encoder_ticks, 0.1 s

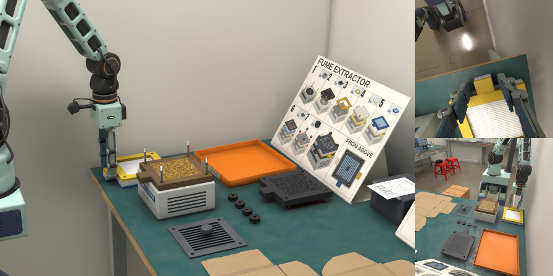R joints -53 29 -20 120 18 33 20, 364 244 44, 0 0 -100, -1 100 0, 52. Torso joints 326. Base. Camera -48 -1366 806, 37 85 -38, 92 -39 1
1442,2382,1820,3414,2251,2428,2276,52,326,0,0,2048

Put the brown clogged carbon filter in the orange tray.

1444,2381,1820,3414,2252,2429,2274,52,326,0,0,2048
